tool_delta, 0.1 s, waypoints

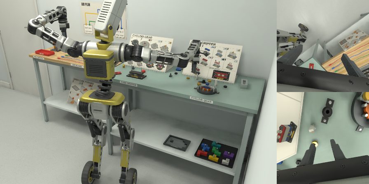R 430 688 1830, 1 100 0, 1 0 -100, 42. L -578 461 1951, 0 100 0, -18 0 98, 110. Base. Camera 778, 0 43 90, 100 0 0

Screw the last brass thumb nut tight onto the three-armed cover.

R472459509500499448500 L500500500500500500500 B500500500
